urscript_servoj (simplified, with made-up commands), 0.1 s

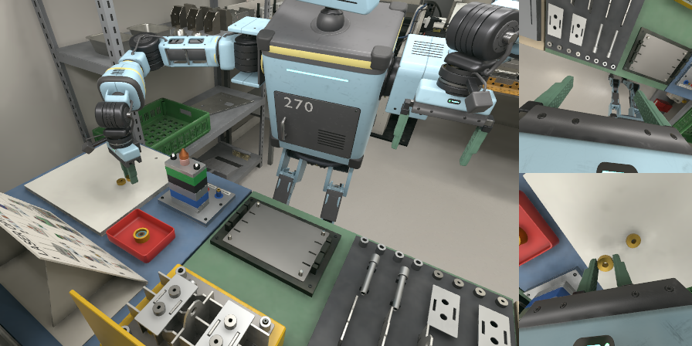R joints 106 75 -100 101 -94 75 -134, 440 -457 56, 1 0 -100, -33 -94 -1, 27. L joints 6 133 33 118 132 -80 43, 371 290 343, 0 0 -100, 0 -100 0, 110. Torso joints 457. Base. Camera 950 191 648, -73 -31 -61, -42 91 3
right: servoj([1.8436, 1.3086, -1.7505, 1.7678, -1.6433, 1.3137, -2.3309])
right: rq_move(192)
left: servoj([0.0968, 2.3237, 0.5749, 2.0676, 2.3063, -1.4005, 0.7545])
left: rq_move(0)
set_torso([0.457])
set_base([0.000, 0.000, 0.0000])

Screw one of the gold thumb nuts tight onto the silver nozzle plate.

right: servoj([1.9379, 1.3325, -1.7303, 1.7993, -1.6012, 1.4170, -2.4483])
right: rq_move(198)
left: servoj([0.1010, 2.3231, 0.5756, 2.0676, 2.3075, -1.4031, 0.7546])
set_torso([0.456])
